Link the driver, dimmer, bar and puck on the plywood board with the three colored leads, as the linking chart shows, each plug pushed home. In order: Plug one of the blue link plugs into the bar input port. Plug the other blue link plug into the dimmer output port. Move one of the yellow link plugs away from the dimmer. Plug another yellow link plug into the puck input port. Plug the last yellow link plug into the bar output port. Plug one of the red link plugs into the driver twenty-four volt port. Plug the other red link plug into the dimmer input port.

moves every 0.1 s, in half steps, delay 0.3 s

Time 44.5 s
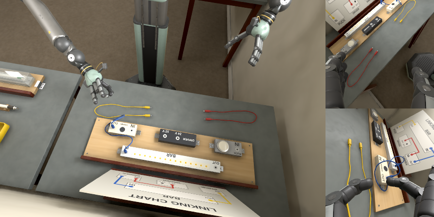C563 R452686364569544442504418443023t500479629i523600631m500519631r477600632e353627458 L596645398454574450448522582126t500576645i523426647m500426647r477426647e613548498

R553484523460444552500e513482446
R554486517461442551500e521482437
R557488511463442550500
R557490504465440546500
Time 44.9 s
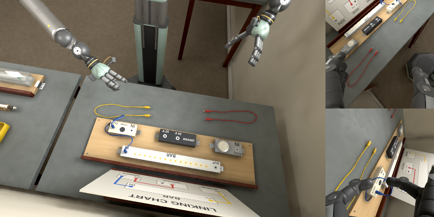C563 R463683370569557455555418482023t500479629i523600631m500519631r477599632e354622449 L596645398454574451448522582126t500576645i523426647m500426647r477426647e613549498

R557494499467436545500
R556498495468434542500
R555502489471432540500
R554508484473430539500e581454405
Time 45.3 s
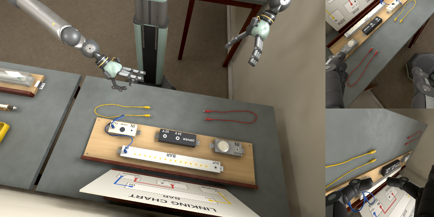C563 R474682371565569468576441527023t500479629i523600631m500519631r477599632e362618431 L596645398454574451448522582126t500576645i523426647m500426647r477426647e613549498

R549516480475428535500
R541524478477424531500
R535534480480424527500
R526542481485426524500
